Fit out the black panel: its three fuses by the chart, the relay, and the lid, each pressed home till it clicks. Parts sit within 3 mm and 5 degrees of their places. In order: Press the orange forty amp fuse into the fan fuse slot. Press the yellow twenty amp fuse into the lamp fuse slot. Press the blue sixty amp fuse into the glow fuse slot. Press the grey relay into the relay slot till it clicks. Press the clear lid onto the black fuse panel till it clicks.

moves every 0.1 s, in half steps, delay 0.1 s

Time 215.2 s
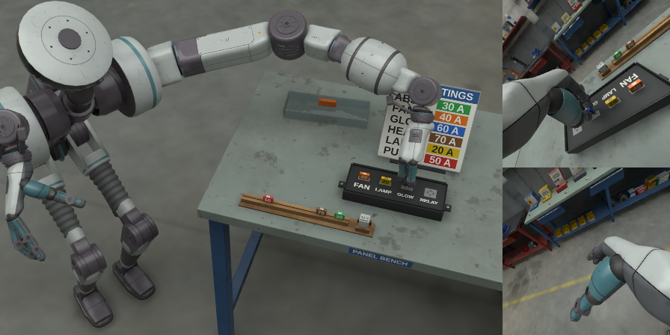C546 R391793484576558472444537426119t521486652i530630654m506630655e256771503 L613853580513599490531505595004t521452653i533429654m508428654e527794672

hold
hold
L498500503502502501500
L496502502503502502500
L497506500
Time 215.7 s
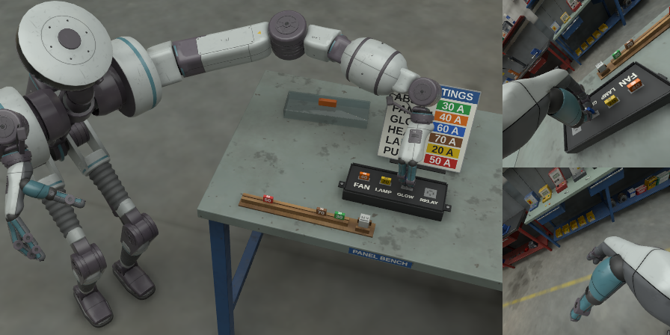C546 R391793484576558472444537426119t521486652i530630654m506630655e256771503 L613853580512599491532505595004t521452653i533429654m508428654e527794671

L500508497
L502506501500498500500
L502504501500496500500
L500504500500502500500
L498504496500508500500e503510490
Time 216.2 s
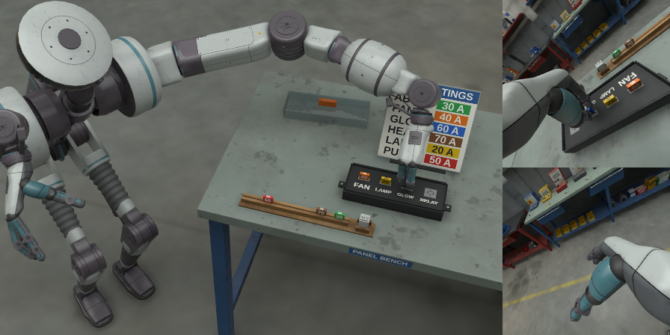C546 R391793484576558472444537426119t521486652i530630654m506630655e256771503 L612855580512599492531504595004t521452653i533429654m508428654e527794671

L500506497e504518495
L502508501500498500500
L500508503
hold
hold
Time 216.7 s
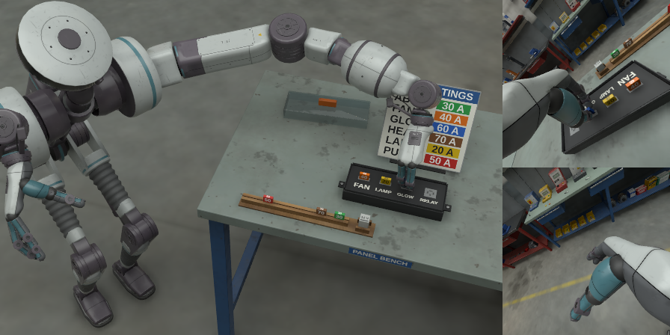C546 R391793484576558472444537426119t521486652i530630654m506630655e256771503 L612855580512599491532505595003t521452653i533428654m508428654e527797671

hold
L502518501t503472488i498515494m499513494
L502530501t503470487i498516494m499514494
L504532501m499515493
L504532501t503470487i497516494
